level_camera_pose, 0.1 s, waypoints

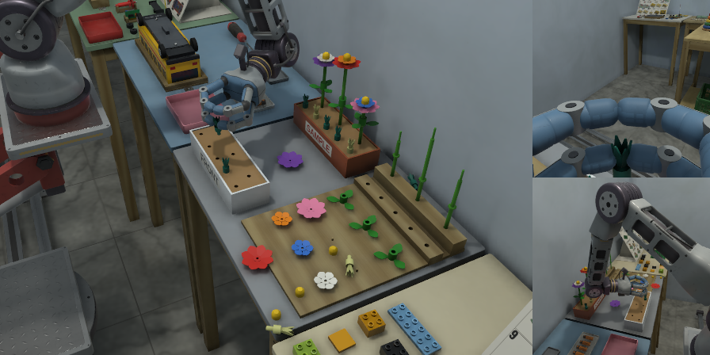R -105 570 862, -51 17 -84, -85 0 52, 0, tips 18 -8 130, 18 5 130, -18 11 130, -18 -11 131. Base. Camera 734, 0 64 77, 100 0 0
R474642465449517416415500552000t500500500i500500500m500500500r500500500 B500500500

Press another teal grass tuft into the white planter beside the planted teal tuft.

R474654469466503406406499534000t500502499i500497498m500497498r500503498
